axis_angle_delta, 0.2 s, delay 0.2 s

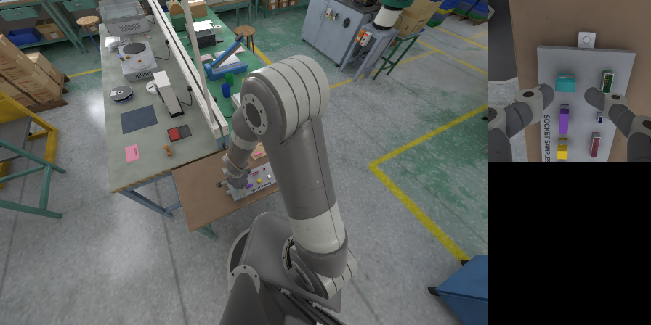R 289 317 75, 0 0 -100, 70 72 1, 34, tips 0 -30 176, 30 125 157, 0 28 178, -30 123 159. Base. Head 20 60. Camera 2 179 884, 47 17 -87, 34 -94 0

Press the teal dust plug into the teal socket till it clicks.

position: 1.6 1.8 -0.6; rotation: -0.74 0.65 0.15 0.2; gripper: 3.4; thumb: 0.0 0.0 0.0; index: 0.0 -0.1 0.0; middle: 0.0 0.0 0.0; ring: 0.0 0.3 -0.3
base: 0.0 0.0 0.0
